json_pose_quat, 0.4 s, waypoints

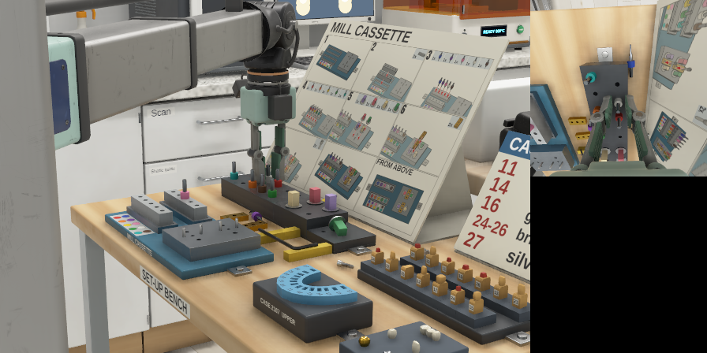R 622 -698 46, 0 0 -100, -1 -100 0, 21. Camera -529 -24 390, 84 -49 -25, -50 -86 -1
{"arm": {"position": [0.622, -0.698, 0.046], "rotation": [0.000, -1.000, 0.005, 0.001], "gripper": 0.021}}

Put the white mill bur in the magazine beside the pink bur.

{"arm": {"position": [0.622, -0.698, 0.048], "gripper": 0.008}}
